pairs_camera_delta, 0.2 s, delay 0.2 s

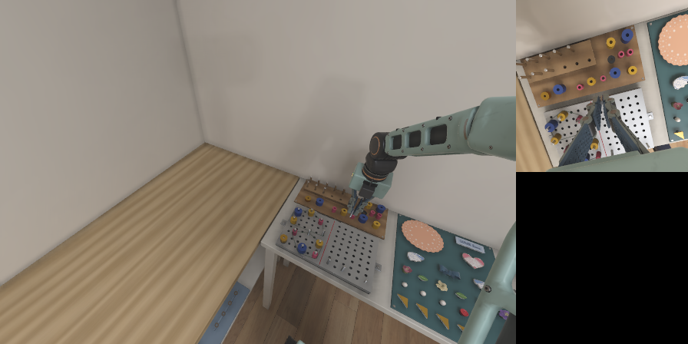R 331 127 689, 5 68 73, 86 34 -37, 6. Base. Camera 647, 0 -75 -66

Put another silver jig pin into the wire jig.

position x=-8 y=+71 z=-68 rotation rx=-0.5 ry=-0.1 rz=+0.2 grip=-6 | base forward=+0 left=+0 turn_left=+0.0
